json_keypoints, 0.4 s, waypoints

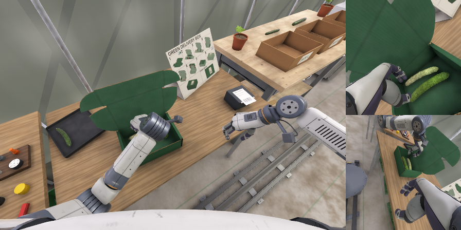R 422 -258 953, -2 -1 -100, 19 98 -1, 44, tips 15 17 124, 24 76 125, 7 77 125, -10 40 66, -22 39 60. L 463 127 919, -5 21 -98, -89 -45 -5, 37, tips 15 -21 124, 24 -73 125, 6 -73 125, -10 -40 66, -21 -39 60. Base. Head 0 53. Camera 125 0 1491, 61 0 -79, 0 -100 0
{"right": {"points": [424.4, -257.4, 1073.0, 416.2, -289.5, 953.3, 428.4, -226.9, 952.7], "thumb": [14.9, 17.4, 124.3], "index": [23.6, 76.0, 125.3], "middle": [6.7, 76.5, 125.1], "ring": [-10.3, 40.4, 66.2], "little": [-21.7, 39.2, 59.8]}, "left": {"points": [468.8, 102.7, 1036.5, 437.5, 114.8, 917.8, 488.0, 140.1, 920.6], "thumb": [14.8, -21.0, 124.1], "index": [23.7, -72.6, 125.1], "middle": [6.4, -72.5, 125.3], "ring": [-9.7, -40.4, 66.2], "little": [-21.3, -39.3, 59.7]}, "base": [0.0, 0.0, 0.000], "head": [-0.001, 0.918]}

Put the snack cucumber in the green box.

{"right": {"points": [424.1, -257.3, 1073.1, 416.0, -289.3, 953.5, 428.1, -226.9, 952.8], "thumb": [14.9, 17.7, 123.9], "index": [23.5, 76.7, 125.2], "ring": [-10.3, 40.6, 66.5], "little": [-21.2, 39.3, 59.1]}, "left": {"points": [404.8, 233.8, 1060.2, 365.3, 245.3, 943.9, 418.9, 265.3, 941.8], "thumb": [14.8, -20.9, 123.8], "index": [23.7, -72.5, 125.1], "middle": [6.4, -72.1, 125.3], "ring": [-9.8, -40.1, 65.8], "little": [-21.1, -39.3, 59.8]}, "base": [0.0, 0.1, 0.000]}
